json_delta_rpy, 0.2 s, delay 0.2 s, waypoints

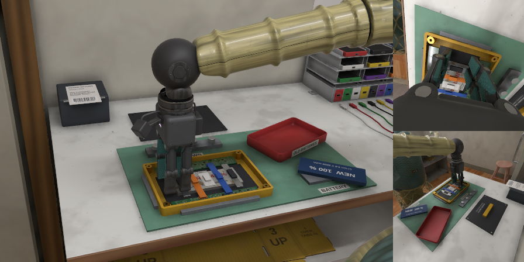R 632 78 38, 0 0 -100, 100 0 0, 42. Camera -31 285 513, 82 -31 -47, -33 -94 5

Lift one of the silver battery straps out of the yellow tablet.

{"arm": {"position": {"x": 1.0, "y": 0.1, "z": 1.2}, "grip": 0.20}}
